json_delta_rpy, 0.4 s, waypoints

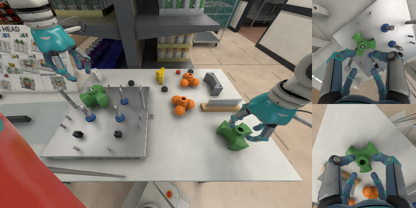R 420 -127 912, 0 0 -100, -37 93 0, 54, tips 0 -34 123, 33 0 123, 0 34 123, -34 0 123. L 272 419 1015, 1 0 -100, 67 -74 1, 54, tips 0 34 123, 33 0 123, 0 -34 123, -33 0 123. Base. Head 30 50. Camera 142 39 1211, 56 32 -77, 50 -87 0

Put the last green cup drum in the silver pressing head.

{"right": {"position": {"x": 4.2, "y": -2.5, "z": -26.2}, "rotation": {"roll": 0.0, "pitch": 0.0, "yaw": -0.1}, "index": {"index_x": 0.2, "index_y": 0.0, "index_z": -0.1}, "middle": {"middle_x": 0.0, "middle_y": 0.1, "middle_z": -0.8}, "ring": {"ring_x": 0.4, "ring_y": 0.0, "ring_z": -0.1}}, "left": {"position": {"x": 0.1, "y": 0.0, "z": -0.1}, "thumb": {"thumb_x": 0.0, "thumb_y": -0.7, "thumb_z": 0.1}, "index": {"index_x": 0.0, "index_y": 0.0, "index_z": -0.1}, "middle": {"middle_x": 0.0, "middle_y": 0.4, "middle_z": 0.1}, "ring": {"ring_x": 0.2, "ring_y": 0.0, "ring_z": 0.2}}, "head": {"pan": -0.2, "tilt": 0.0}}
